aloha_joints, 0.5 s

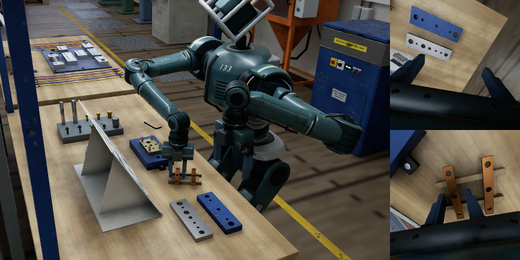R joints 87 -2 -110 102 -97 72 -137, 303 76 26, 1 -1 -100, -89 45 -1, 36. L joints 113 96 -91 127 -78 109 -137, 287 401 239, 0 0 -100, -18 98 0, 110. Torso joints 378. Base. Camera 821 1221 809, -41 -80 -43, -90 44 4
[1.965, 1.674, -1.586, 2.218, -1.366, 1.894, -2.384, 1.00, 1.526, -0.033, -1.918, 1.783, -1.698, 1.256, -2.396, 0.33, 0.378, 0.000, 0.000, 0.000]

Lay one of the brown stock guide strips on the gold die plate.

[1.965, 1.674, -1.586, 2.218, -1.366, 1.894, -2.384, 1.00, 1.526, -0.033, -1.919, 1.782, -1.699, 1.255, -2.397, 0.00, 0.378, 0.000, 0.000, 0.000]
